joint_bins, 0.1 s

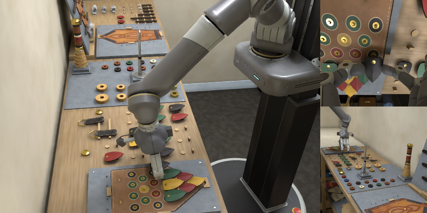R joints -42 53 -31 92 17 62 82, 577 203 47, -15 -1 -99, -20 -98 4, 34, tips 0 -31 158, 30 116 164, 0 27 160, -30 119 162. Torso joints 829. Base. Camera 864 953 861, -30 -75 -59, -93 36 2

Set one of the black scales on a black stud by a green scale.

128 129 129 128 129 127 128 51 128 128 128 128 128 128 128 128 128 128 128 128 128 128 128 128
